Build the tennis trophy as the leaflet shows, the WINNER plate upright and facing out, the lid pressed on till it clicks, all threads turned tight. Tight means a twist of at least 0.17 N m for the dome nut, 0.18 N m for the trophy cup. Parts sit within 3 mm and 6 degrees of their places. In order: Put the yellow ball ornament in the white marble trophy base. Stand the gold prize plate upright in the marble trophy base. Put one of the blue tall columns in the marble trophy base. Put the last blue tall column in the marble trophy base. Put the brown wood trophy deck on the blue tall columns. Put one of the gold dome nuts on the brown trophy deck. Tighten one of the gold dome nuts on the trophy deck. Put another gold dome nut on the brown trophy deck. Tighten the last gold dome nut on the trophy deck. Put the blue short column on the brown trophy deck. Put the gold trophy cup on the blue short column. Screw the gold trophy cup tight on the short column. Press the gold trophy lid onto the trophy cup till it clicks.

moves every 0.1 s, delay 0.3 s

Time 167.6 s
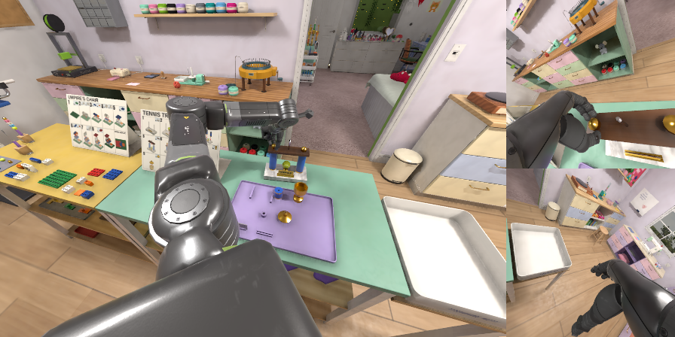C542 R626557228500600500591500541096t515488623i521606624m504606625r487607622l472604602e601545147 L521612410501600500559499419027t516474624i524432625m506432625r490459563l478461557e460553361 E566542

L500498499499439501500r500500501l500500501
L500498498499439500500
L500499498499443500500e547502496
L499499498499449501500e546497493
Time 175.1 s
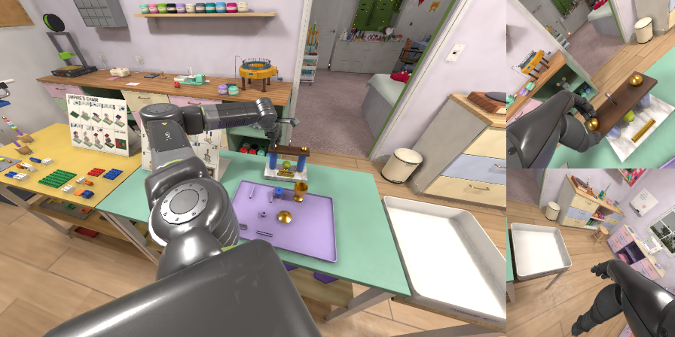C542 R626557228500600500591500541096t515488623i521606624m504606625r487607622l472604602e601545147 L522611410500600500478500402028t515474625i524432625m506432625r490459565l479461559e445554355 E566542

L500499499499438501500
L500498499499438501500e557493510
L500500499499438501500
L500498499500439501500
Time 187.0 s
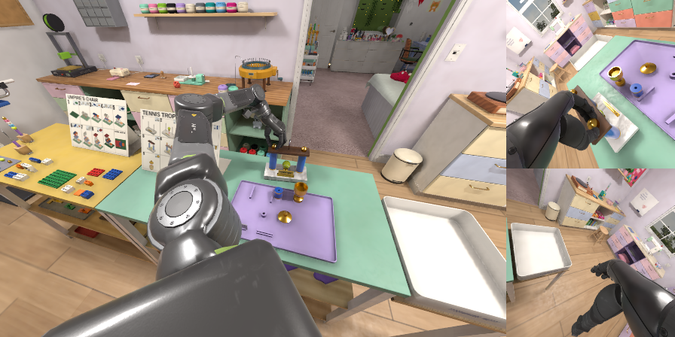C542 R626557228500600500591500541096t515488623i521606624m504606625r487607622l472604602e601545147 L521612410500600500418500557015t516467624i523438625m506436625r490458556l478458551e470551362 E566542

hold
hold
Lt501467484r500499500
L501497498501499501500t500482493i499509497m500509496
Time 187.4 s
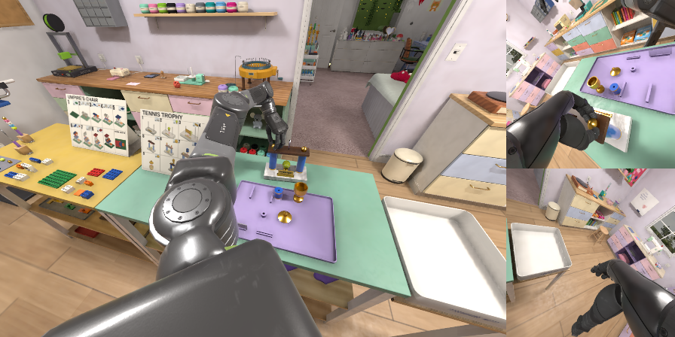C542 R626557228500600500591500541096t515488623i521606624m504606625r487607622l472604602e601545146 L521612410501600500442501581015t516467624i523438625m506437624r490458556l478458551e482553363 E566542

L501497498501496501500t501500500i500500501m500501500r500501500
L501497498500490501500t500501500i500499500m500499500r500501500
L501498499500482500500t500501500i499498500m500498500
L500498499500469500500t500500499i499498499m500497500
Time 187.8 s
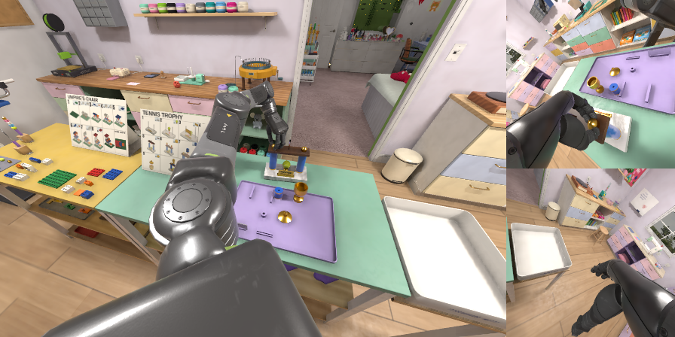C542 R626557228500600500591500541096t515488623i521606624m504606625r487607622l472604602e601545146 L521612410500600500441500581016t515468624i524438625m506437624r490457556l478458551e481553363 E566542

L499499499501455500500t500500499i500497499m500497500
L498498498501446500500t500501499i500496500
L498498497500444500500i500498500
L500498497500446500500t500502500r500500501l500500501
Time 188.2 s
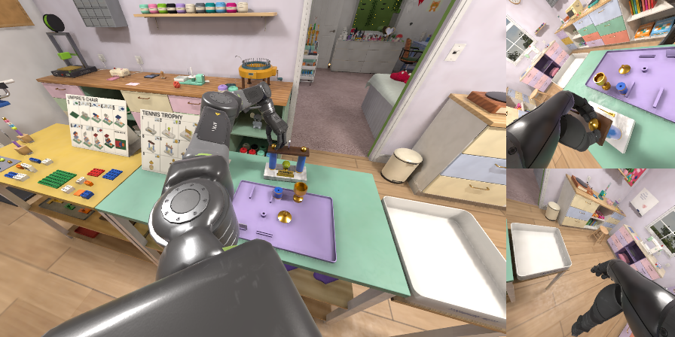C542 R626557228500600500591500541096t515488623i521606624m504606625r487607622l472604602e601545147 L521612411499600500420500560022t515472624i523436625m506434625r490458556l478458551e465552362 E566542

L501499498501450500500r500500503l501502502
L501499499501455499500t500502501i501500501m500499501r500501504l500501502
L501499499501457499500i501499501r500503504l501502505e481505488
L501499499500457499500r500501506l500501504
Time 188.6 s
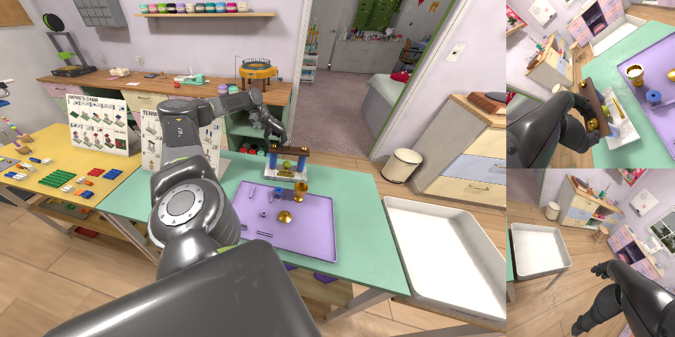C542 R626557228500600500591500541096t515488623i521606624m504606625r487607622l472604602e601545147 L522612410498600499401498483026t515473623i523433625m506433625r490458557l478458552e444555355 E566542

L501498499500457500500l500501502
L501498499500456500500l500500502
L501498499501455500500r500500502
L502499500501453500500
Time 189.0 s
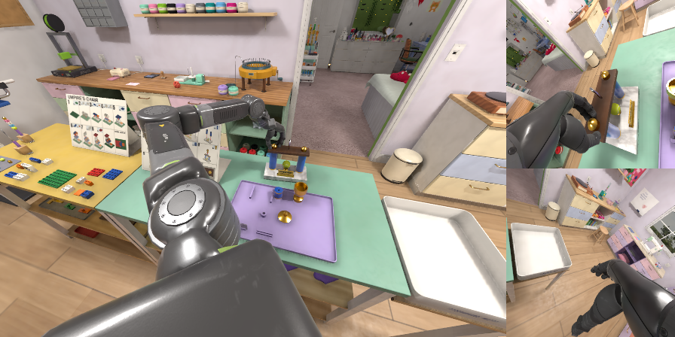C542 R626557228500600500591500541096t515488623i521606624m504606625r487607622l472604602e601545147 L522612410500600499422499438028t515475624i524432626m506432626r490460563l478460556e439555352 E566542

L501499500500448500500l500500502
L501499500500443500500
L501499500500440501500
L501500500500439501500
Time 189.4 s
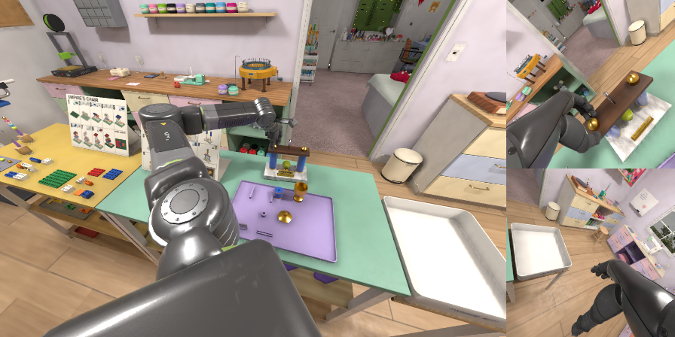C542 R626557228500600500591500541096t515488623i521606624m504606625r487607622l472604602e601545147 L522611410501600499481499402028t515475624i524432626m506432626r490460566l478460558e444554355 E566542

L501499500499439501500l501501501
L500499499499444501500
L500499498499464502500e536491507
hold
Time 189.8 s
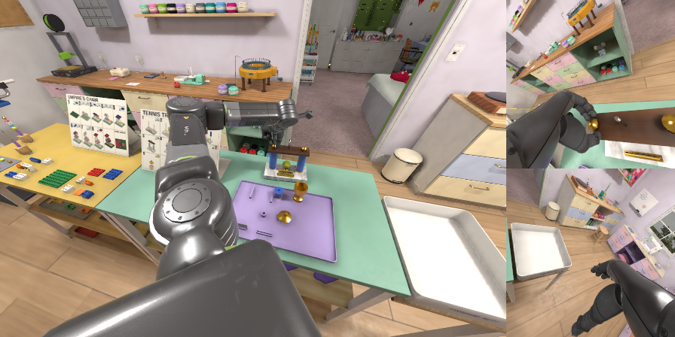C542 R626557228500600500591500541096t515488623i521606624m504606625r487607622l472604602e601545147 L522611411501600500548499412028t515475624i524432626m506432626r490460566l478460559e462553361 E566542

L499498498500497501500
L499499498
hold
hold
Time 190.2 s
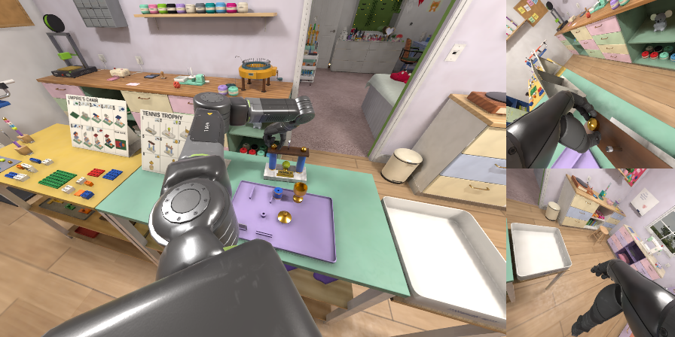C542 R626558228500600500591500541096t515488623i521606624m504606625r487607622l472604602e601545147 L522612411500600500580500440028t515475624i524432626m506432626r490460566l479461560e471552363 E566542

hold
L500498499500501500500t500497500i500504500m500504500
L500498499500502500500t500491500i500510500m500509500
L499498499500502500500t500495500i500502499m500503499
L500498499500503499500t500491498i499504498m500504498r500500499l500499499
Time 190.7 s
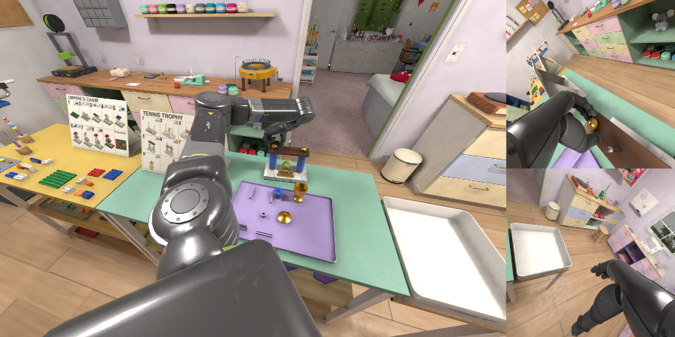C542 R626558228500600500591500541096t515488623i521606624m504606625r487607622l472604602e601545147 L522612411500600500580500440028t515475624i524432626m506432626r490460566l479461560e472552363 E566542

L500498498500504499500t502478492i498509496m500510495r500500497l500500497
L500498498500505500500t504466484i497517494m499517492
L500498499500509500500t503469486m499516492r500500497l501500497
L499498499500514500500t502476491i498514496m499514494r500500497l501499497
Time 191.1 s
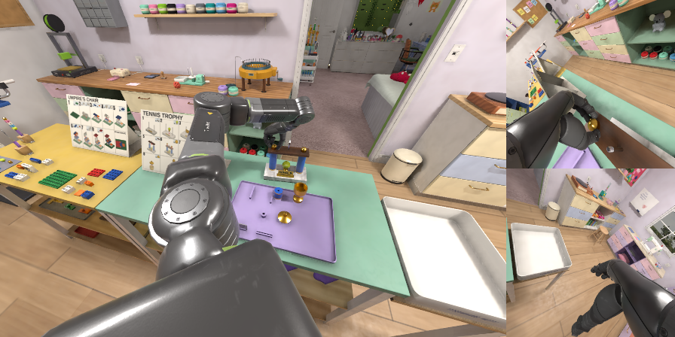C542 R626558228500600500591500541096t515488623i521606624m504606625r487607622l472604602e601545147 L522612411500600500578499437019t515470624i524437625m506436625r490460565l479461559e470552363 E566542

L499497499501524500500t501477491
L499497498500534500500t500475490m500515494r500500497l500500498
L499497498500539500500t500476490i498511496m500513494r500500497l500500498
L499498498500541500500t500473488i497512495m500515493l500500498
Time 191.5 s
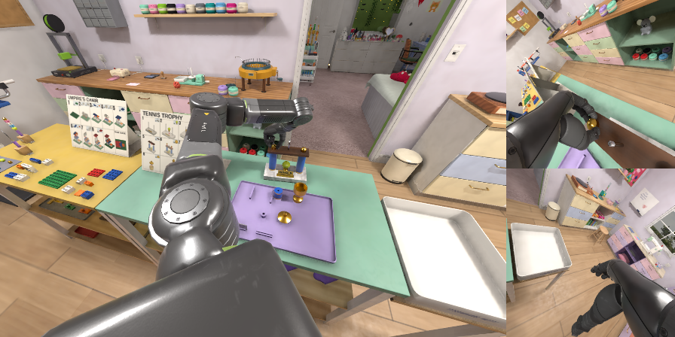C542 R626558228500600500591500541096t515488623i521606624m504606625r487607622l472604602e601545147 L522612411500600499568499426015t517467624i524439625m505437625r491460561l479460556e465552362 E566542

L499498499501541499500t501469486i497515494m500517492r499499498l500499498
L499497499500541499500t501466483i497517493m501518491l500499498
L499497499500541499500e468506485
L500497499500541500500r500499499l500499499
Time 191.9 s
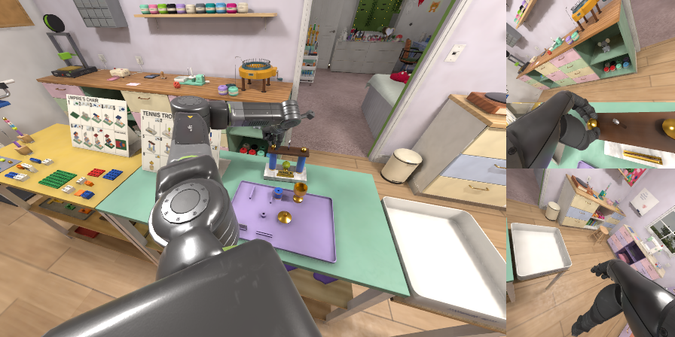C542 R626558228500600500591500541096t515488623i521606624m504606625r487607622l472604602e601545147 L522612410499600499522499403015t517467624i524439625m504437625r491460558l479460553e452553358 E566542

L501497499500542499500t499466483l500499499
L501497499500540499500e484504490
L501497499500531499500r500499499
L501497499500521499500
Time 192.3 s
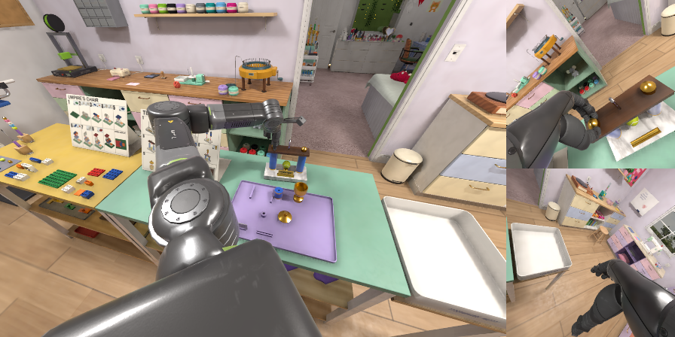C542 R626557228500600500591500541096t515488623i521606624m504606625r487607622l472604602e601545147 L522612410499600499468499405014t519467624i525439625m506437625r490459557l478459551e442554353 E566542

L501499499500498500500t495467484m499517492r500498499
hold
hold
hold
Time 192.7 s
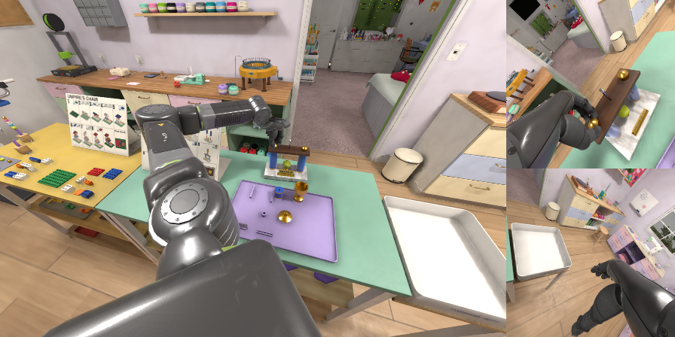C542 R626556228500600500591500541096t515488623i521606624m504606625r487607622l472604602e601544147 L521611410500600500436500423014t521467624i525439625m506438625r490458556l478458551e439555352 E566542

hold
L500499500500508500500
L500499500500515500500t496467484i496516494
L500498500500519500500
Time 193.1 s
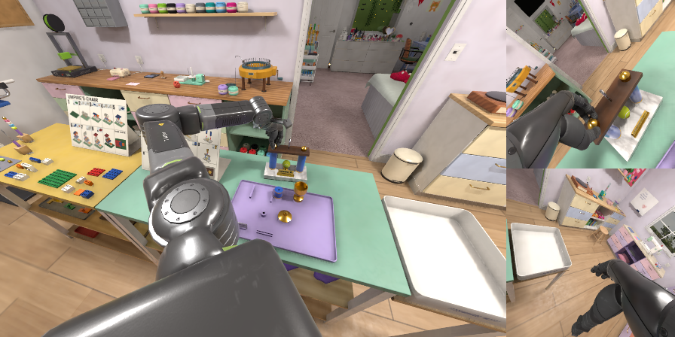C542 R626557228500600500591500541096t515488623i521606624m504606625r487607622l472604602e601545147 L521611410500600500443500418014t518467624i525439625m505438625r490457556l478458551e439555352 E566542

L500498499499520500500
L500498499499521500500t493467483i497517493
L500499499499520500500
L500499499500516500500
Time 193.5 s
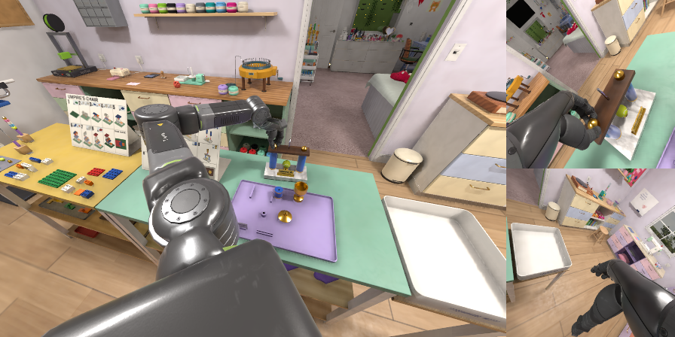C542 R626557228500600500591500541096t515488623i521606624m504606625r487607622l472604602e601544147 L521611410500600500429500430014t520467624i523438625m504439625r490457556l478458551e438555352 E566542

L500498499500511501500t491467484
L501499499500500500500
Lt489468484i498519493
hold
